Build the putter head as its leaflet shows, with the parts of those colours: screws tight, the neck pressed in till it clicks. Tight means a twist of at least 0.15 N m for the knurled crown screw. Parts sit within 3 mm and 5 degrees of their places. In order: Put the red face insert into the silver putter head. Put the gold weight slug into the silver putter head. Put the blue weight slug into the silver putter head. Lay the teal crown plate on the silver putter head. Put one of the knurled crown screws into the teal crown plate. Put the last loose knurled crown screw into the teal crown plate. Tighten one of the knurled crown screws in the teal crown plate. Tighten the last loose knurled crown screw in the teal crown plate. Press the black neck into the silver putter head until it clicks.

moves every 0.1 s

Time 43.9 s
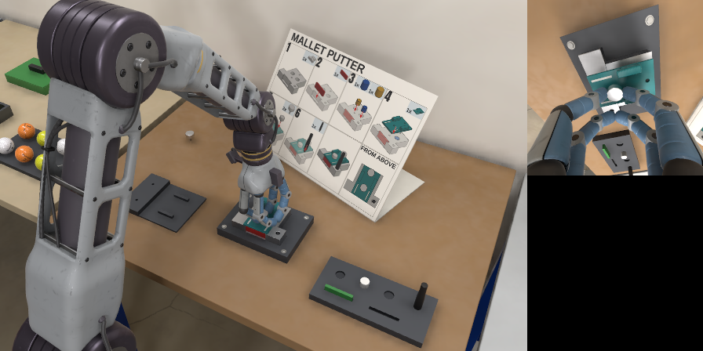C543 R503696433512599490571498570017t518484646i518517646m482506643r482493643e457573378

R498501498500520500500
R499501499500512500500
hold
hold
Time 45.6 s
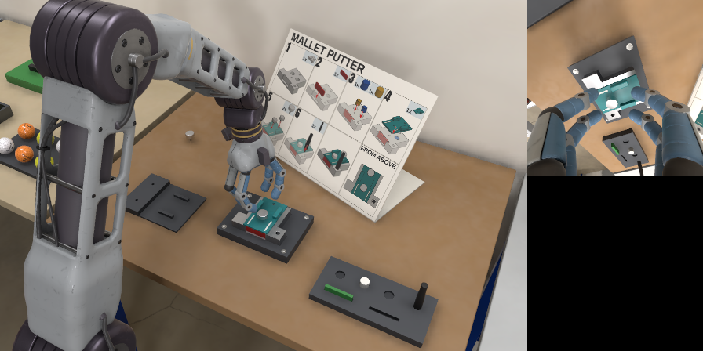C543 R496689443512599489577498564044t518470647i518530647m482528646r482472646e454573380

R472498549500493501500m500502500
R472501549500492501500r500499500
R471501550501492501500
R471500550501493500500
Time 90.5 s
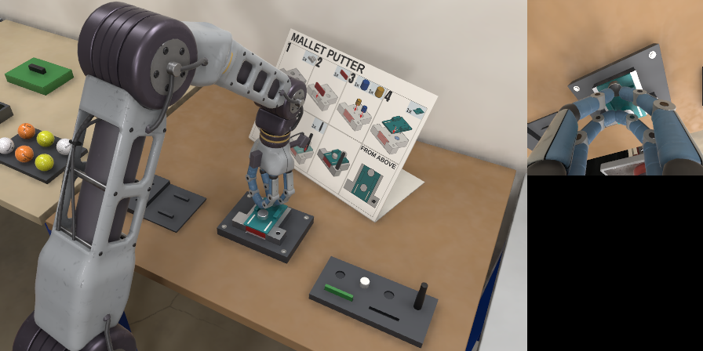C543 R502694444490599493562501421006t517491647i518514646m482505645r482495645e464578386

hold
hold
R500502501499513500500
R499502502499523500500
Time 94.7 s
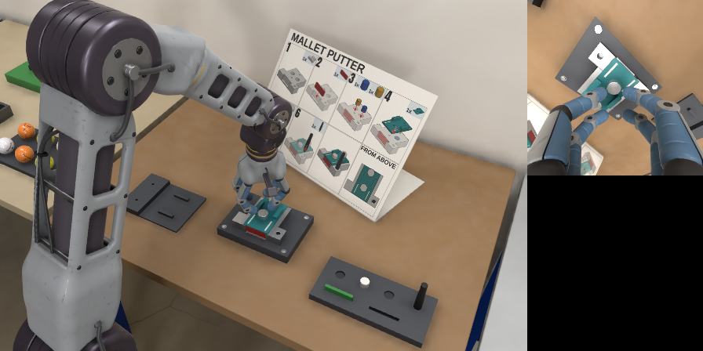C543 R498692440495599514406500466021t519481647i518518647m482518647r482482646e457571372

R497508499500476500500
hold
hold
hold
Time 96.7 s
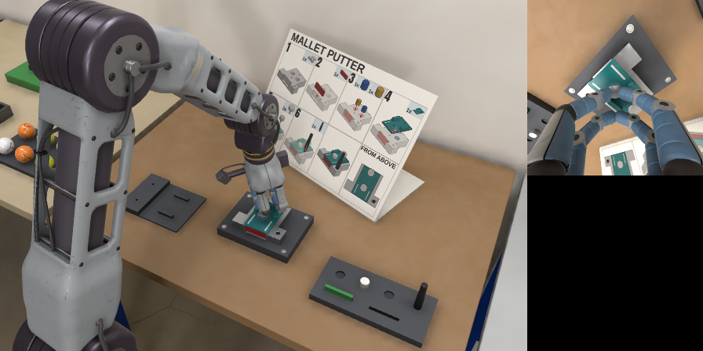C543 R503694437512599505468499595007t518490645i518513646m482506643r482494643e456571375

R501502492500557500500
R499502492500559500500
R498502493499560500500
R496502493499561500500t500507497i500487494m500494497r500506497
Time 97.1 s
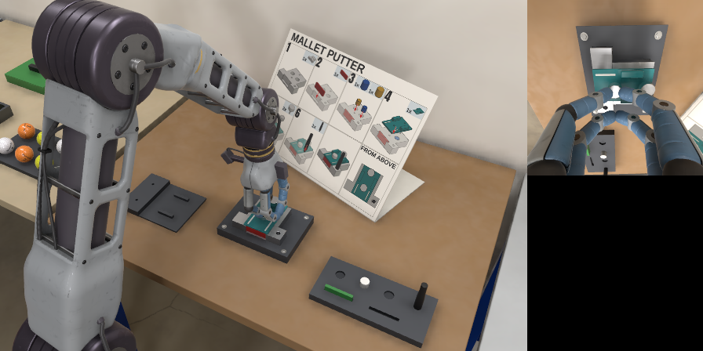C543 R503694434511599493556500583007t518490645i518513646m482506644r482494644e457572377

R494502494500562500500i500487495m500495497r500505497
R493502495500562500500t500506497i500488495
R493502497499562500500m500495498
R492502499499562500500t500507497i500487495m500494498
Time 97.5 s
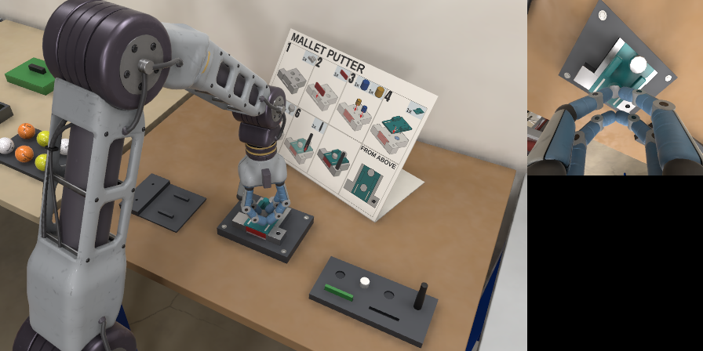C543 R500694432501599487600500509007t518490645i518512646m482506643r482494643e459574379

R492502500500562500500t500508497i500486494m500493497r500507497
R492502502500562501500
R493502503500562501500
R494502505499562501500
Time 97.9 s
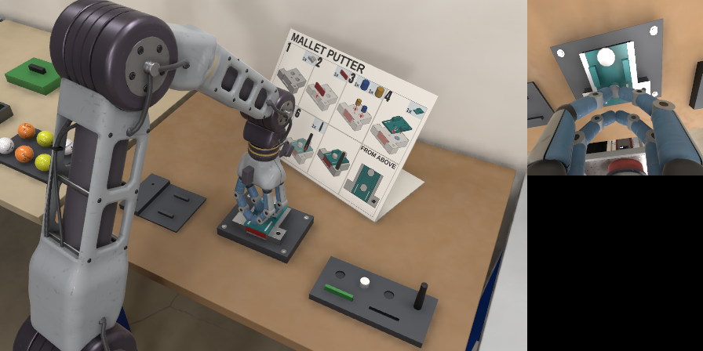C543 R497694433490599492570501428007t518490645i518512646m482506643r482494643e460574378

R495502506500562501500
R496502507500562501500
R498502508500562501500
R500502507500556501500
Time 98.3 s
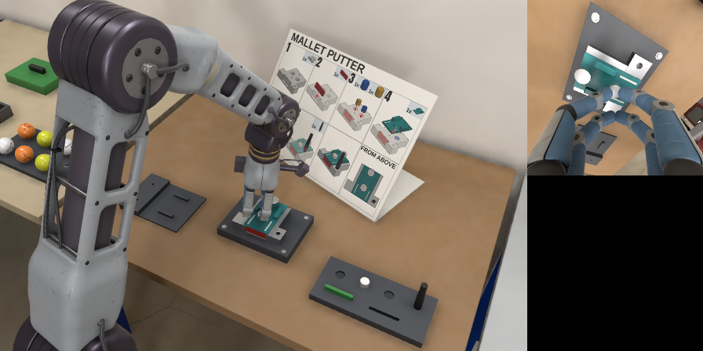C543 R496694436486599502489501401007t518490645i518512646m482506643r482494643e460573376

R501502506500546501500
R501502504500531501500
R500502502500515500500t500507497i500487495m500494498r500506498
hold
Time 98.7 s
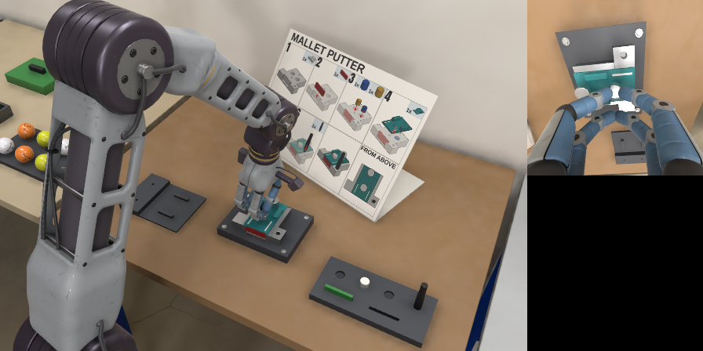C543 R496694438489599508445501417007t518490645i518512646m482506643r482494643e459572375

hold
R499501501i500488495m500495497r500505497
R499499500500497501500t500503498i500492497m500499499r500501499
R499498499500486501500t500497500i500500499m500506501r500494501
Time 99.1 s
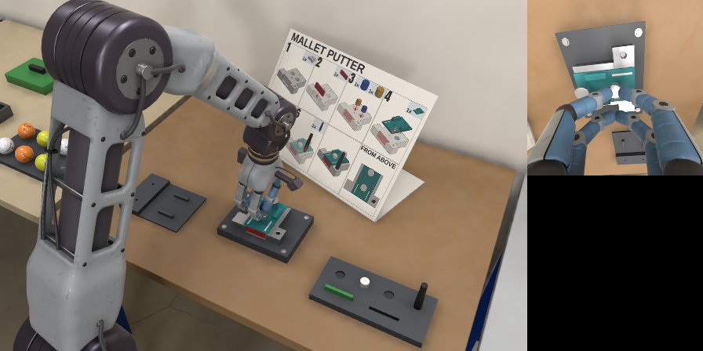C543 R496694438489599508446500416007t519489646i518512646m482506644r482494643e459572375

R499498497500471500500t500493501i500506501m500511503r500488503
R499499495500455500500t500492501i500507501m500511503
R499500493500444500500i500507501
R500500492500439500500t500498501i500503501
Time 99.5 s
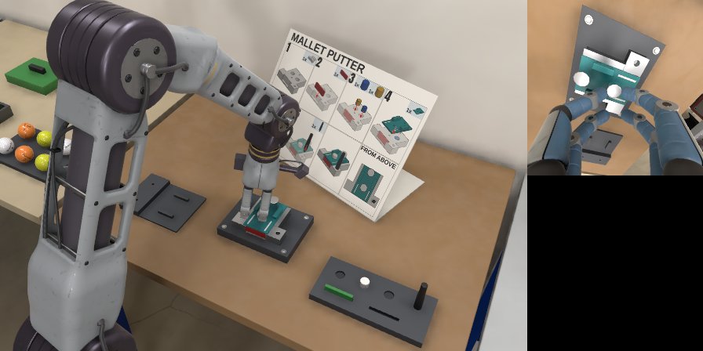C543 R496693436486599501501501400020t519482646i518518646m482517646r482483646e460573377

R502500492500438500500i500501500
R504500493500438500500
R505500494499438500500
R506500496500438500500
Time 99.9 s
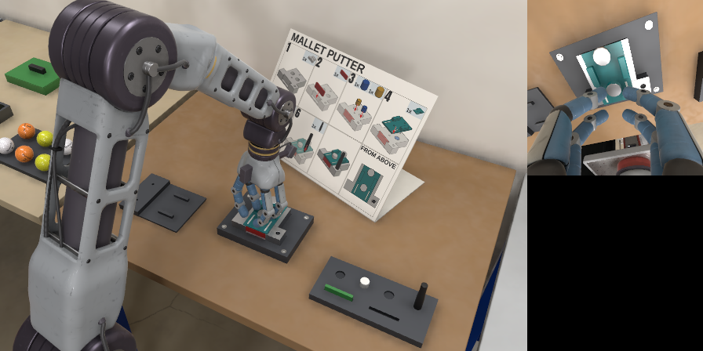C543 R497693433491599490578501438021t519482647i518518646m482518647r482482646e460574378

R507500497500438500500
R508500499500438499500
R508500501500438499500
R508500502500439500500
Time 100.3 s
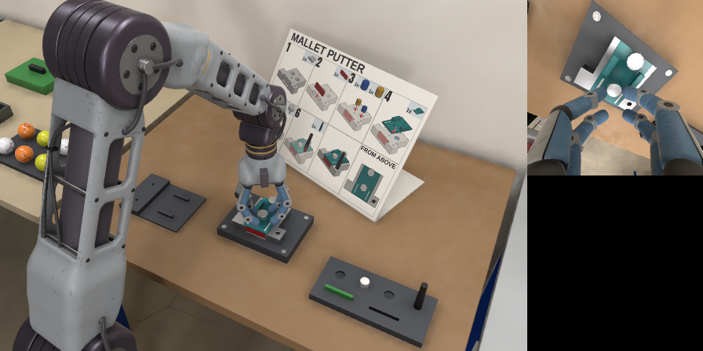C543 R501694432503599487598500522021t519482647i518518646m482518647r482482646e458573378

R507500504500439500500
R506500506500438499500
R504499506500438499500
R503499507500439500500
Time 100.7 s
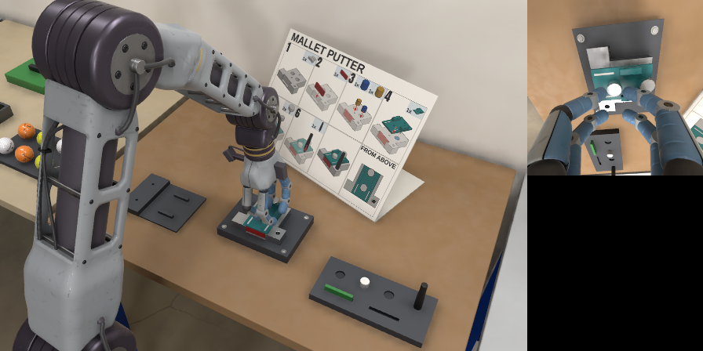C543 R503693434512599495545499590021t519482647i518518646m482518647r482482646e456572376

R502500508500441500500
R500500508500443499500
R498500507500445499500
R497500506500447500500
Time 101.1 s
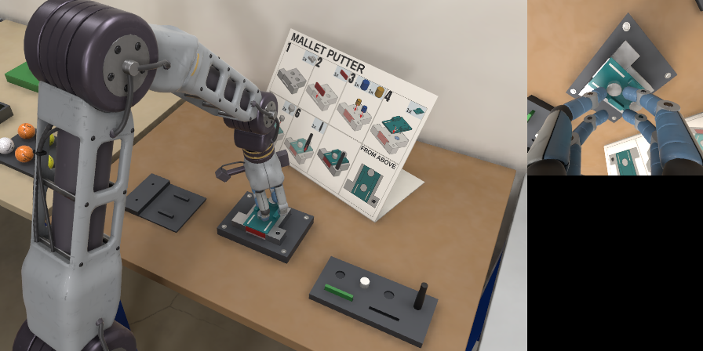C543 R504693438513599506464499593021t519482647i518518646m482518647r482482646e455571374

R497500505500448500500
R496500504500448499500
R494500503500448499500
R493500502499448500500
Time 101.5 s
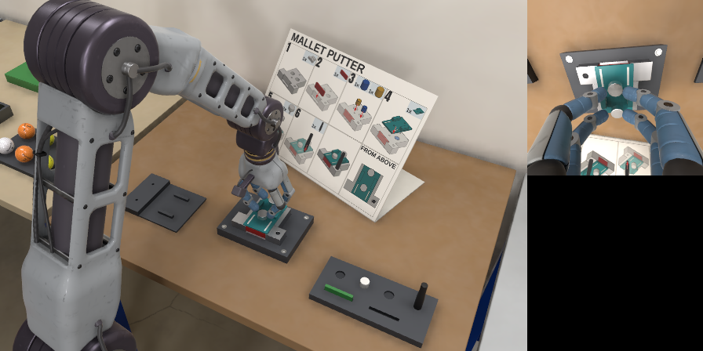C543 R502693440506599513410500544021t519482647i518518646m482518647r482482646e456571373

R494500502499448500500
R494501500500447500500
R494501499500450500500
R494501498500456500500
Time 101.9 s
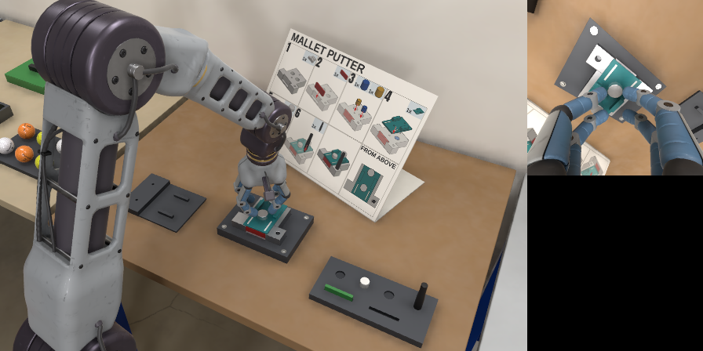C543 R499693440496599514404500472021t519482647i518518646m482518647r482482646e458572373

R496501499500469500500
R498500499500485500500
hold
hold
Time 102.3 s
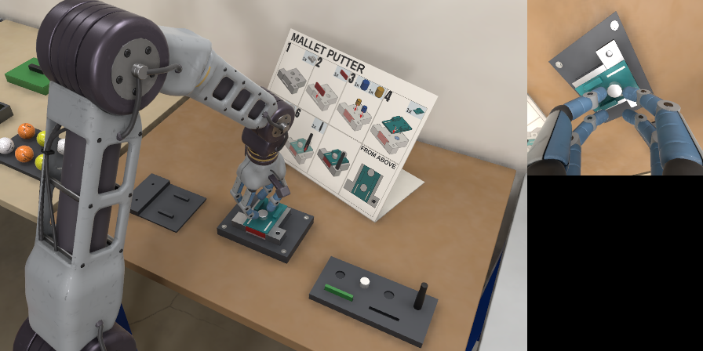C543 R497694440492599512416500446021t519482647i518518646m482518647r482482646e458572374

hold
R500502500500501500500t500505499i500497500m500496500r500503500
R500504500500503500500t500506499i500495500m500495500r500505500
R500503500500504500500m500495500
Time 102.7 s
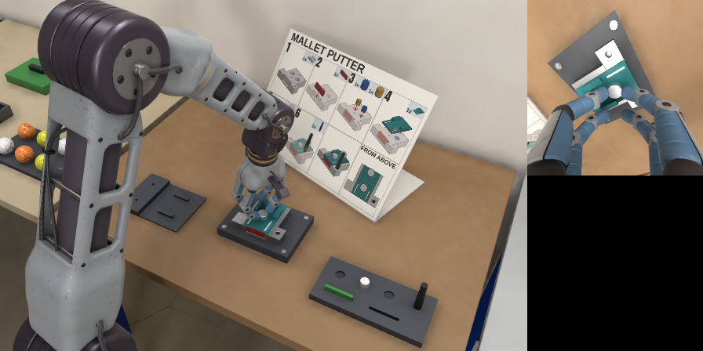C543 R497694440493599513414500449015t519485647i518516647m482515647r482485646e459572374

R500501500500506500500t500501500i500498500m500499500r500502500
R502501501500517500500t500505498i500494497m500494497r500505498
R504501502500530500500t500506497i500492496m500493496r500506497
R505501502500542500500t500507497i500492497m500492497r500507497
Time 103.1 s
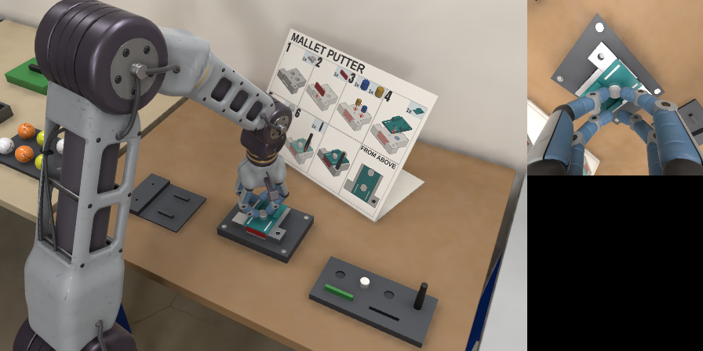C543 R498694440496599514405500469013t518486646i518515646m482510645r482489645e458572374

R506501501501549500500t500506498
R507501500501552500500t500504499i500493498r500503499
R506501499501552500500t500504499i500491497m500497499r500504499
R506502498501552500500i500490496m500495498r500505498
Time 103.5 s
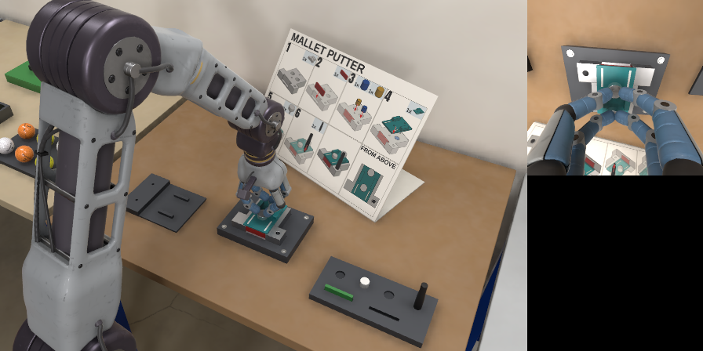C543 R501694440507599513412500547007t518490645i518513645m482506644r482493644e456571373

R506502497501552500500t500506498i500489496m500494498r500506498
R505502496500552501500i500488495m500493497r500506497
R504502495500552501500t500507497i500486494m500492496r500508496
R503502494500553500500
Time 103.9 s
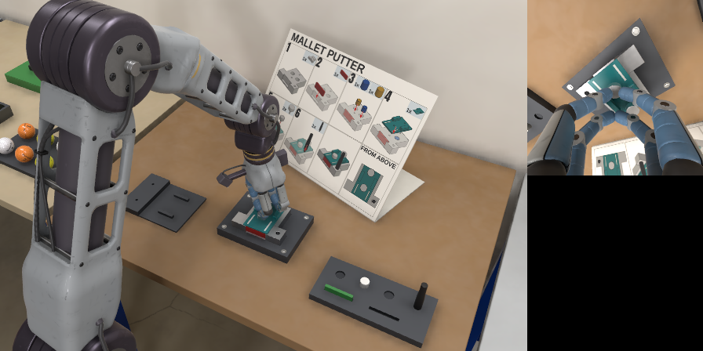C543 R503694437512599505467499594007t518490645i518513645m482505643r482493643e456571374

R502502493500555499500
R501502493500558500500
R499502492500560500500
R497502493500561500500
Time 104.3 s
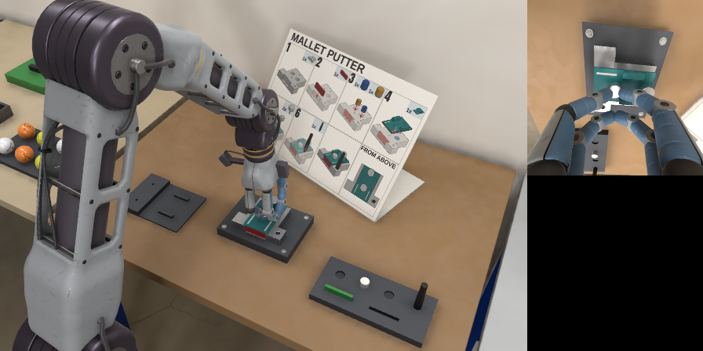C543 R503694434511599494547500588007t518490645i518513645m482505643r482493643e456572377

R496502493500561500500
R494502494500562500500
R493502495500562500500
R492502497499562500500
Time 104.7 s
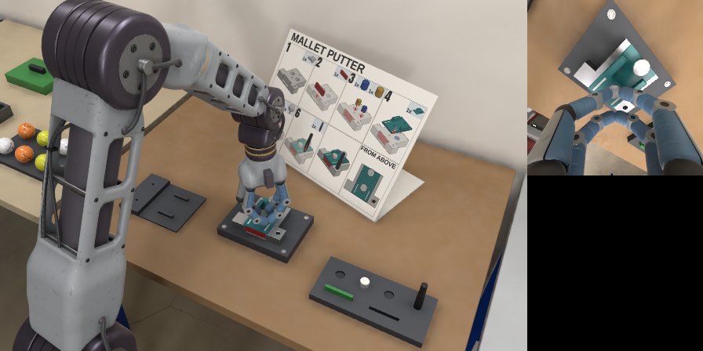C543 R500694432502599488598500520007t518490645i518513645m482505643r482493643e458573378

R492502499499562500500
R492502500499563500500
R492502502500563501500
R493502503500562501500
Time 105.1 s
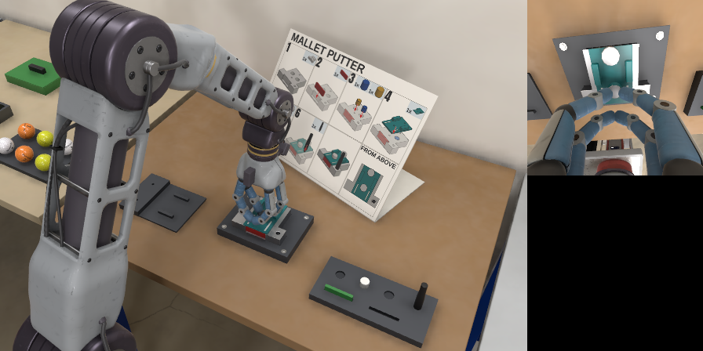C543 R497694433491599491577501437007t518490645i518513645m482505643r482493643e460574379

R494502505500562501500
R495502506499562501500
R497502507499562501500
R498502508500562501500
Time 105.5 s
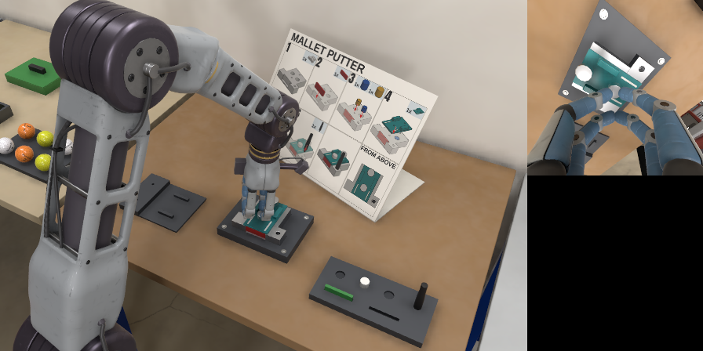C543 R496694436486599501501501400007t518490645i518513645m482505643r482493643e460574377

R500502507500557500500
R501502506500547500500
R501501504500532501500
R500501502500515501500
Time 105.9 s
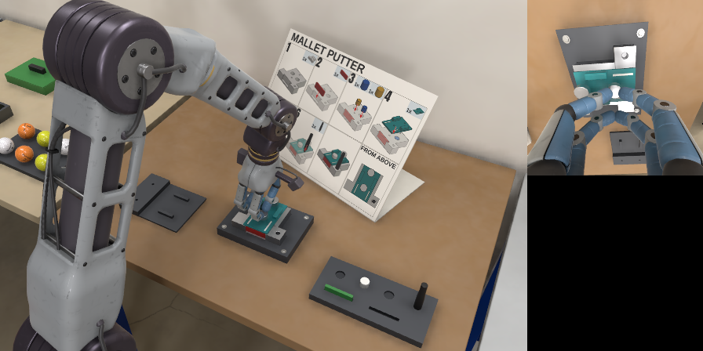C543 R496694438488599508446501416007t518490645i518512645m482505643r482493643e459573375

hold
hold
R500500500i500487495
R499498500500498500500t500504499i500491497m500497499r500503499
R499498499500486500500t500497501i500499500m500506502r500495502
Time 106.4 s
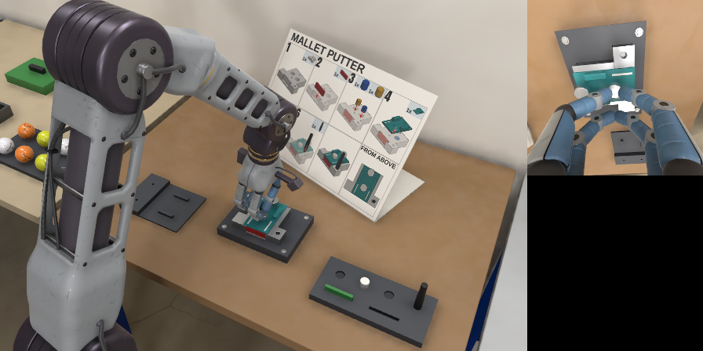C543 R496694438488599508446500416007t518489645i518512645m482505643r482493643e459573375

R498498497500471500500t500493501i500506501m500512503r500489503
R499499495500456500500t500492501i500507501m500512503r500489503
R499499493500445500500i500507501
R501500492500439500500i500503501
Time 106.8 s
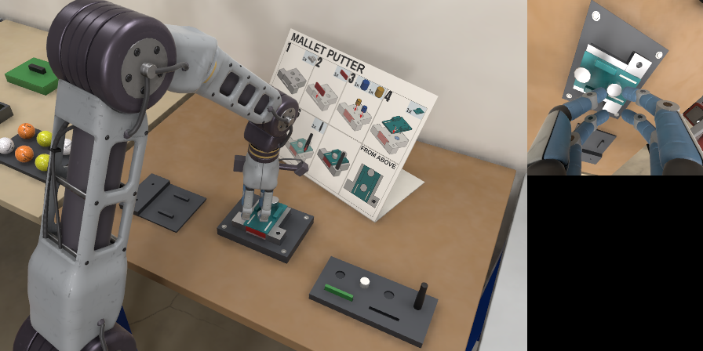C543 R495693436486599499512501401021t518481646i518518646m482517647r482482647e460573376

R502500492500438500500
R504500493499438500500
R505500494499438500500t500501500
R506500496500438500500
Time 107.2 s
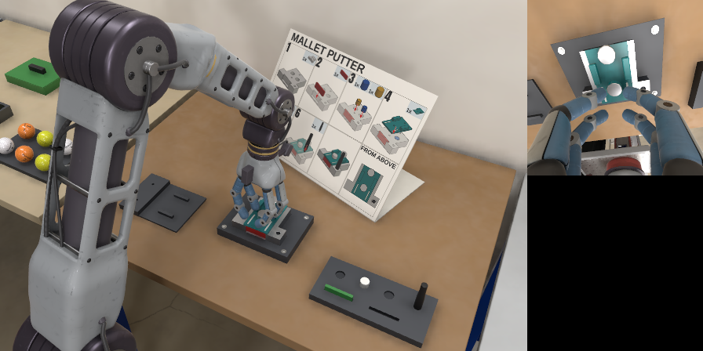C543 R497694432492599489585501447022t518481646i518519647m482518647r482482647e460574378

R507500497500438500500
R508500499500438499500
R508500501500438499500
R507500502500438500500
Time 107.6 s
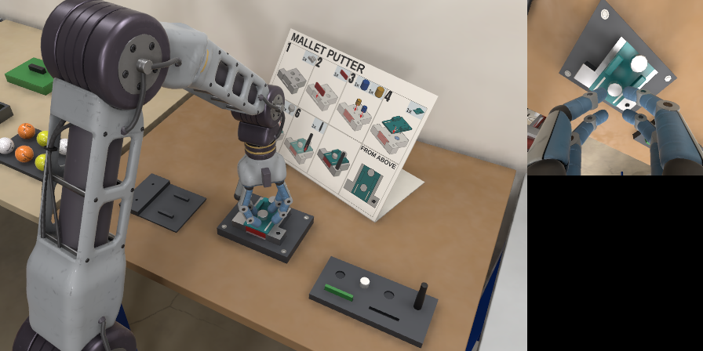C543 R501694432505599488594500533021t518482646i518519647m482518647r482482647e458573378

R507500504500439500500
R506500505500439500500
R505500506500438499500
R503500507500439499500
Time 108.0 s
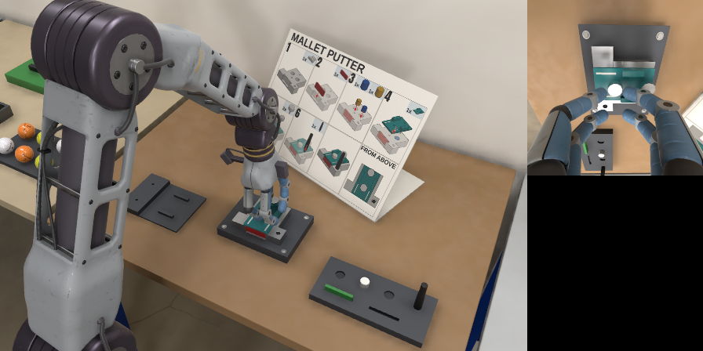C543 R504694435513599496534499594021t518482646i518519647m482518647r482482647e456572376

R501499508500441500500
R500500508500443500500
R499500507500445500500
R497500506500446499500
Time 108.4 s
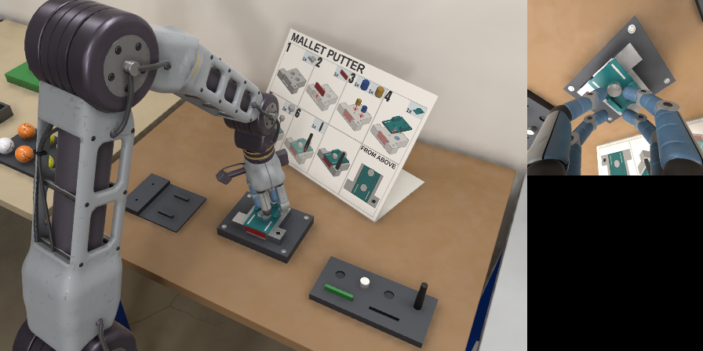C543 R503694438512599507456499590021t518482646i518519647m482518647r482482647e456571374

R496500505500448499500
R495500505500448500500
R495500504500448500500
R494500502500448500500
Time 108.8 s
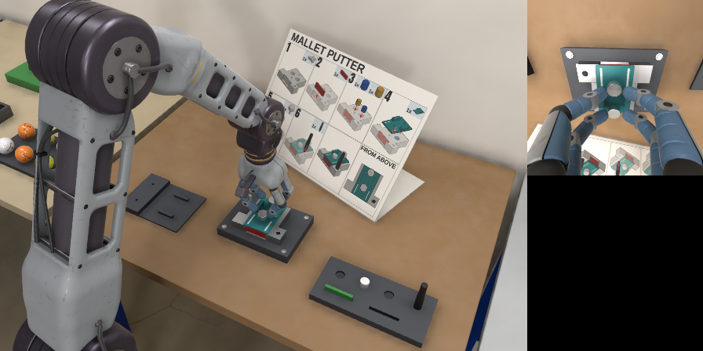C543 R501693440505599514406499535021t518482646i518519647m482518647r482482647e456571373

R494500501500448500500
R493500500500447499500
R493501499500450499500
R494501498500457500500
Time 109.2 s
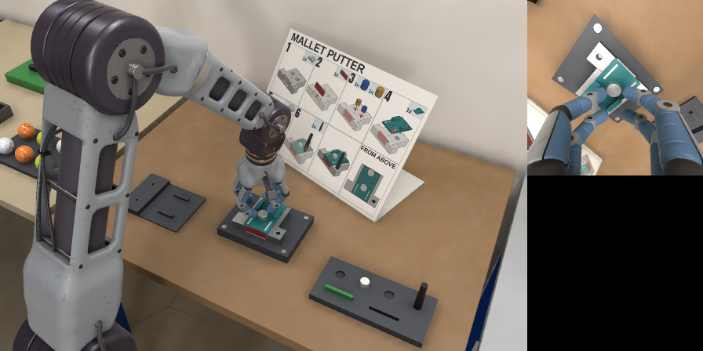C543 R498694440496599514404500472021t518482646i518519647m482518647r482482647e457571373

R497501499500470500500
R499500499500485500500
hold
hold
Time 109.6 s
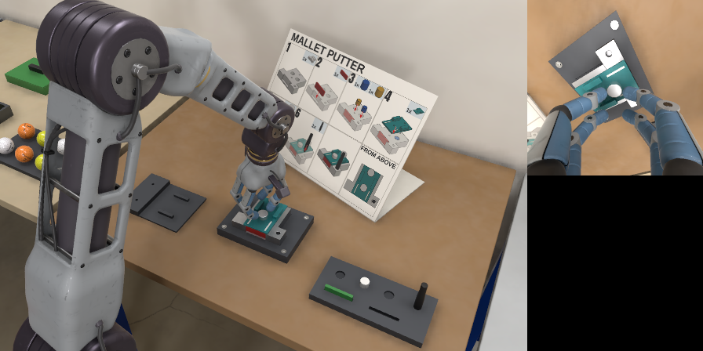C543 R497694440492599513415500447021t518482646i518519647m482518647r482482647e458572374

hold
R500502500500501500500t500503500i500496500m500496500r500504500
R500504501500502500500t500505500i500494500m500495500r500505500
R501503501500503500500m500495500r500506500
R501501500500506500500t500501500i500497499m500498499r500503499
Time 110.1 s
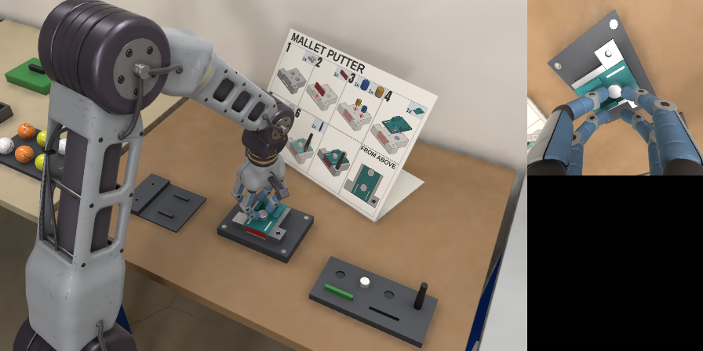C543 R497694440493599513414500449015t518485647i518516647m482514647r482486647e459572374

R502501501500517500500t500505498i500490496m500493497r500507497
R503502502500530500500
R505501502500542500500t500507498i500490497m500493498r500507498
R507501501500550500500r500504499
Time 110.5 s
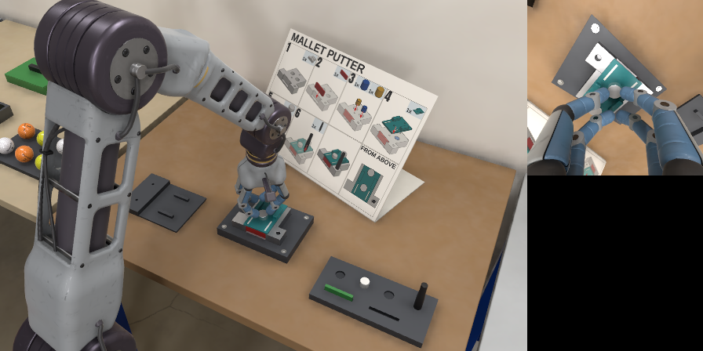C543 R499695440497599514403500476013t518485646i518515646m482508644r482492644e458572374

R507501500501552500500i500491497
R507502499501552500500t501505499i500490497m500497499r500503499
R506502497501552501500t501505498i500489496m500495498r500505498
R506503496500552501500t501505498i500488496m500494498r500506498
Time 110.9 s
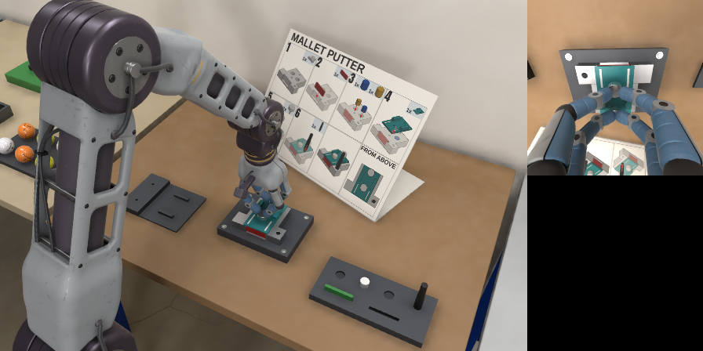C543 R502694440507599512417499555007t518490645i518512646m482507644r482494644e456571373

R505503495500552500500t500506498i500487495m500493497r500507497
R503503495500552500500t500505498r500506497
R502503494500553500500i500489496m500495498r500505498
R502503493500555500500t500504499i500490497m500497499r500503499
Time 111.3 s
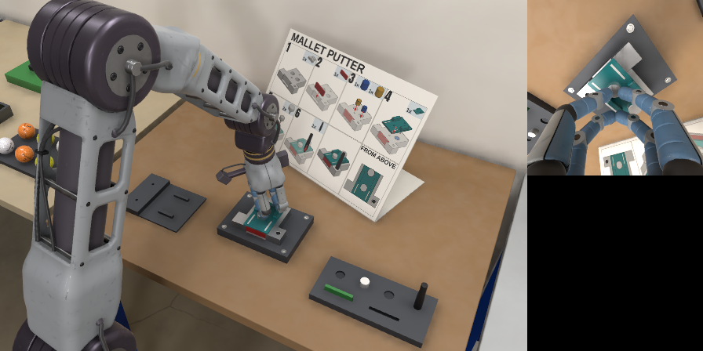C543 R504694437513599504476499597007t518489645i518512646m482506644r482494644e456572375

R500503492500558500500t500503499i500491497
R498503492500560500500i500492497m500498499r500502499
R497503492500561500500t501502499i500493497m500499499r500501499
R495503493500562500500t501501499i500495498m500501500r500499500
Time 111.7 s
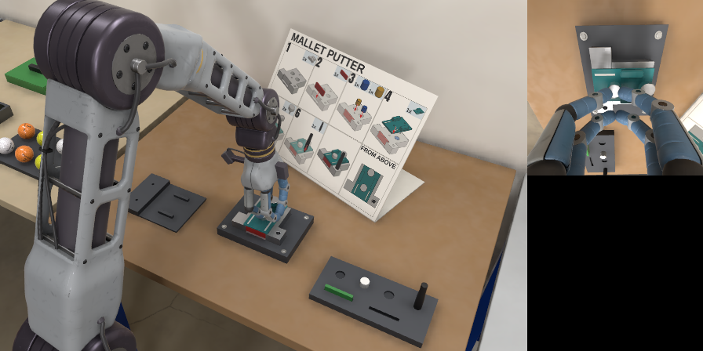C543 R503694434511599493556499583007t518489645i518512646m482507644r482493644e457573377

R494503494499562500500
R493503496499562500500t500503499i500492497m500497499r500503499
R492503497500562500500t500507498i500487495m500492497r500508497
R491502499500562500500t500509497i500484494m500489495r500511495
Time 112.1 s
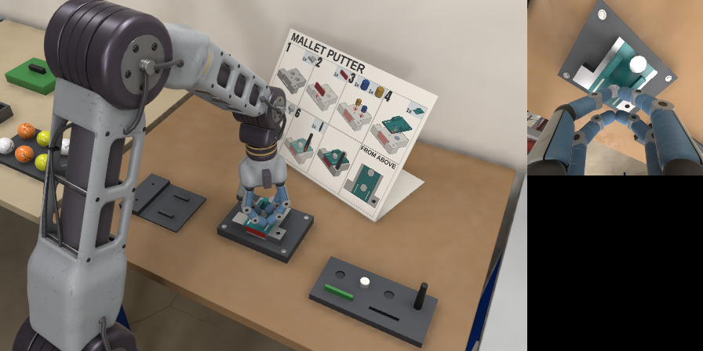C543 R500694432501599488600500509007t518489645i518512646m482507644r482494644e459574379

R491502501499562501500i500484493
R492503503499562501500t501507497i500486494m500492496r500508496
R493503504500562500500t501505498i500488496m500495498r500505498
R494503506500562500500t500504499i500491497m500497499r500503499
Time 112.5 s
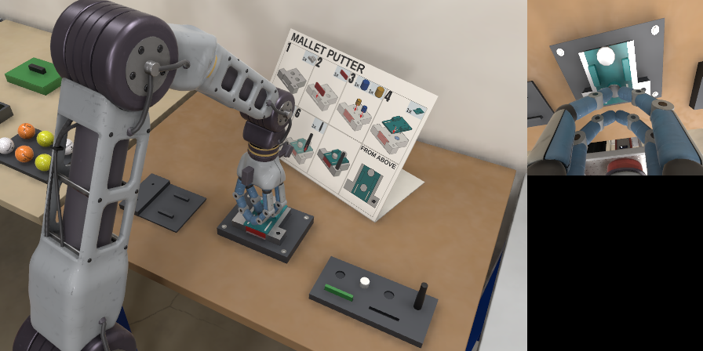C543 R497694433490599491570501429006t518489646i518512646m482506644r482494644e460574379

R496503507500563501500t500503499i500492497m500498499r500502499
R497503508500563501500t500502499i500493497m500499499r500501499
R499503508500562501500t501501499i500495498m500501500r500499500
R500503508500556501500t501501500i500496499
